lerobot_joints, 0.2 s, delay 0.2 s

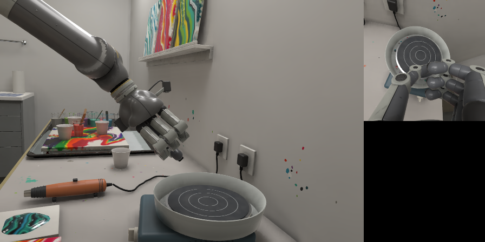R joints 44 23 -14 100 1 19 67, 458 -597 215, 33 -58 -75, -70 -68 22, 0, tips 0 0 176, 30 14 132, 0 15 132, -30 14 132. Torso joints 630. Camera -98 -861 391, 90 41 -16, 42 -91 6
{"j1.pos": 43.9, "j2.pos": 22.6, "j3.pos": -13.8, "j4.pos": 100.5, "j5.pos": 0.9, "j6.pos": 18.6, "j7.pos": 66.7, "grip.pos": 0, "thumb_x.pos": 0.0, "thumb_y.pos": -0.3, "thumb_z.pos": 175.6, "index_x.pos": 30.3, "index_y.pos": 14.2, "index_z.pos": 132.2, "middle_x.pos": 0.0, "middle_y.pos": 14.7, "middle_z.pos": 132.0, "ring_x.pos": -30.3, "ring_y.pos": 14.1, "ring_z.pos": 132.2, "t1.pos": 630.3}

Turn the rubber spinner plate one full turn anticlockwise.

{"j1.pos": 50.0, "j2.pos": 32.0, "j3.pos": -8.0, "j4.pos": 89.6, "j5.pos": 1.6, "j6.pos": 29.8, "j7.pos": 56.0, "grip.pos": 0, "thumb_x.pos": 0.0, "thumb_y.pos": -0.3, "thumb_z.pos": 175.5, "index_x.pos": 30.3, "index_y.pos": 14.3, "index_z.pos": 132.1, "middle_x.pos": 0.0, "middle_y.pos": 14.5, "middle_z.pos": 131.9, "ring_x.pos": -30.3, "ring_y.pos": 14.3, "ring_z.pos": 132.1, "t1.pos": 630.7}
